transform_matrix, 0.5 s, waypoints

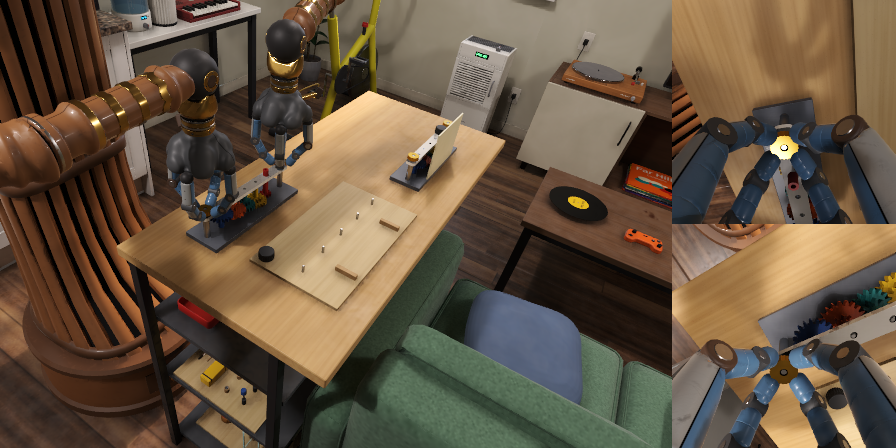R 505 -90 93, 0 0 -100, 97 25 0, 23, tips 0 -21 179, 21 0 178, 1 21 179, -22 1 179. L 525 159 95, 0 0 -100, 88 48 0, 24, tips 0 22 178, 21 -2 178, -2 -21 178, -22 2 178. Camera 1039 -658 703, -30 71 -64, 88 47 11
right matrix: -0.246 0.969 -0.002 0.505 0.969 0.246 0.000 -0.090 0.000 -0.002 -1.000 0.093; gripper: 0.023; thumb: 0.000 -0.021 0.179; index: 0.021 0.000 0.178; middle: 0.001 0.021 0.179; ring: -0.022 0.001 0.179
left matrix: -0.482 0.876 -0.004 0.525 0.876 0.482 0.000 0.159 0.003 -0.004 -1.000 0.095; gripper: 0.024; thumb: 0.000 0.022 0.178; index: 0.021 -0.002 0.178; middle: -0.002 -0.021 0.178; ring: -0.022 0.002 0.178

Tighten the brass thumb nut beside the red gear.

right matrix: 0.285 0.959 -0.004 0.505 0.959 -0.285 0.000 -0.091 -0.001 -0.004 -1.000 0.094; gripper: 0.008; thumb: 0.000 -0.007 0.171; index: 0.003 0.003 0.167; middle: -0.004 0.000 0.167; ring: -0.001 -0.003 0.168
left matrix: 0.032 0.999 0.001 0.525 0.999 -0.032 0.004 0.160 0.004 0.001 -1.000 0.095; gripper: 0.008; thumb: 0.000 0.008 0.171; index: 0.003 0.004 0.168; middle: 0.003 -0.001 0.166; ring: -0.003 -0.003 0.168
